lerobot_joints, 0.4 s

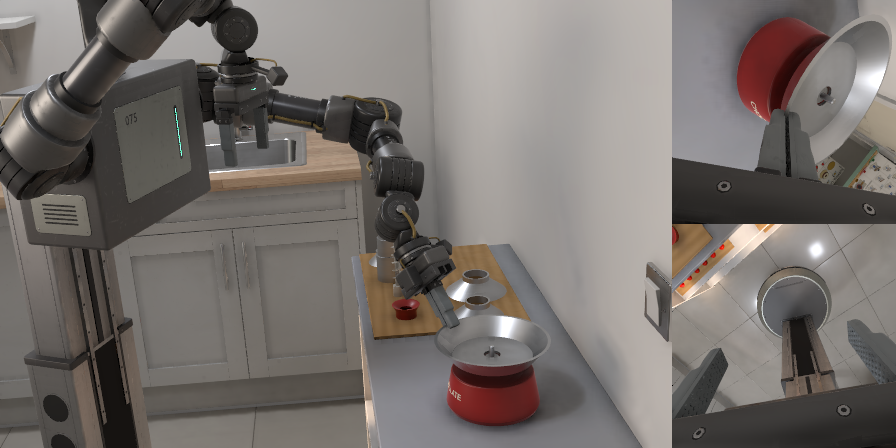R joints 131 2 -83 119 -74 39 -144, 317 4 431, 0 0 -100, 0 -100 0, 110. L joints 77 19 -96 86 -40 -30 20, 661 33 126, 55 -36 -76, 65 -39 65, 1. Torso joints 874. Base. Camera 1035 -1312 791, -37 87 -32, 93 37 -7
{"right_j1.pos": 130.8, "right_j2.pos": 2.1, "right_j3.pos": -82.7, "right_j4.pos": 119.2, "right_j5.pos": -74.0, "right_j6.pos": 38.9, "right_j7.pos": -144.4, "right_grip.pos": 100, "left_j1.pos": 76.8, "left_j2.pos": 19.4, "left_j3.pos": -95.7, "left_j4.pos": 86.0, "left_j5.pos": -39.9, "left_j6.pos": -30.1, "left_j7.pos": 20.0, "left_grip.pos": 1, "t1.pos": 874.2, "forward.pos": 0.0, "left.pos": 0.0, "turn_left.pos": 0.0}

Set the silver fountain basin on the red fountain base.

{"right_j1.pos": 130.8, "right_j2.pos": 2.1, "right_j3.pos": -82.6, "right_j4.pos": 119.3, "right_j5.pos": -74.0, "right_j6.pos": 38.9, "right_j7.pos": -144.2, "right_grip.pos": 100, "left_j1.pos": 74.9, "left_j2.pos": 19.3, "left_j3.pos": -96.5, "left_j4.pos": 84.6, "left_j5.pos": -36.7, "left_j6.pos": -30.4, "left_j7.pos": 17.4, "left_grip.pos": 0, "t1.pos": 874.3, "forward.pos": 0.1, "left.pos": 0.0, "turn_left.pos": 0.0}
